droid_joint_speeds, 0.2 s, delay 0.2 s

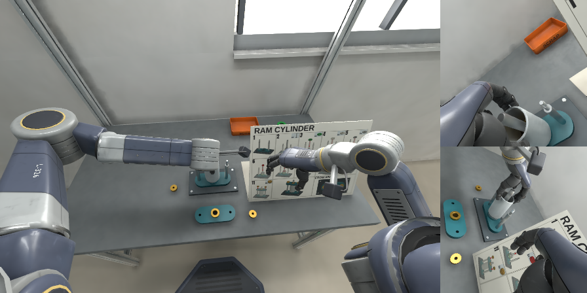R joints 87 52 -72 129 76 -90 -14, 347 -222 192, 0 0 -100, 71 71 0, 76, tips 15 1 125, 24 92 125, 7 92 125, -10 41 66, -21 39 59. L joints 14 88 -102 105 47 -82 98, 457 -7 138, 0 0 -100, -100 -1 0, 50, tips 16 -14 124, 23 -79 125, 5 -80 125, -10 -41 60, -21 -40 54. Torso joints 590. Base. Head -5 50. Camera 110 -8 647, 64 -5 -77, -9 -100 0

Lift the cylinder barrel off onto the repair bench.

[0.07, -0.08, -0.11, 0.00, -0.09, 0.03, -0.07, 0.21, 0.000, 0.000, 0.000, 0.000, 0.000, 0.000, 0.000, 0.000, 0.000, 0.000, 0.000, 0.000, 0.000, 0.000, 0.000, 0.04, 0.25, 0.35, 0.03, 0.35, -0.19, -0.19, 0.63, 0.000, 0.000, 0.000, 0.000, 0.000, 0.000, 0.000, 0.000, 0.000, 0.000, 0.000, 0.000, 0.000, 0.000, 0.000, 0.027, 0.000, 0.000, 0.00, 0.00, 0.00]
